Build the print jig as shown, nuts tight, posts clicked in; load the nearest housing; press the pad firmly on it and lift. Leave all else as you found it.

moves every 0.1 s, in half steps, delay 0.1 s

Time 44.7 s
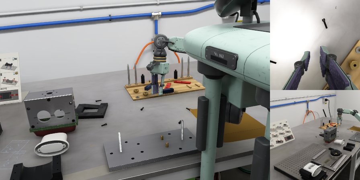C521 R522611538490599489434501575024e614571525

R505494635503566500500e480478502
R505494635504566499500
R504496636504568499500
R504496636503568500500
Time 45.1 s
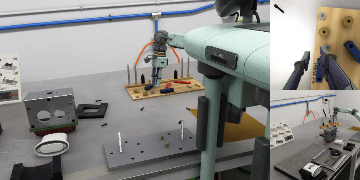C521 R523610566487599496475501597024e610568526

R504494633503566500500
R505494635503566500500
R505494635503566500500
R504498631504564499500
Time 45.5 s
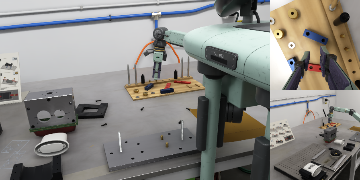C521 R525609593486599502522501598024e599567530

R502510613504550499500
R499524586504534499500
R499520549504518499500
R496508520
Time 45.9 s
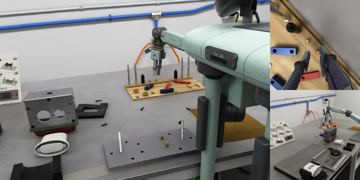C521 R526612614488599506552501586024e580570534

hold
R499500501501500499500
hold
hold
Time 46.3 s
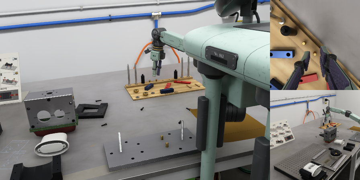C521 R526612615489599507553500585024e577571534

R497528500
R499552501
R501548501
R500520500
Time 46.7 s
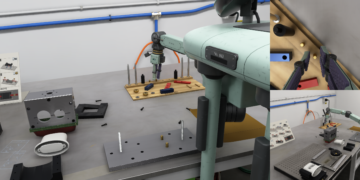C521 R526619616489599507553500585024e579573535

hold
hold
hold
R500500500500500500476
hold
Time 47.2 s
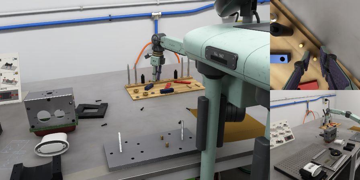C521 R526620616489599507552500585024e580574535

hold
hold
hold
hold
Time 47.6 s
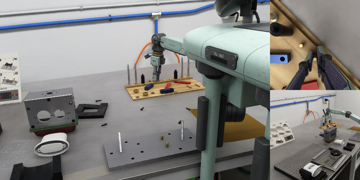C521 R526620615489599507552500585009e580574535

hold
hold
hold
hold
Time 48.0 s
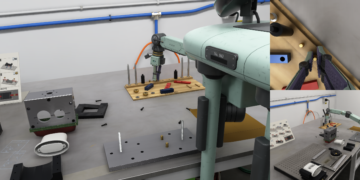C521 R526620615489599507552500585009e580574535

R500478500
R499458496
R493450466500492500500
R488462433500482500500
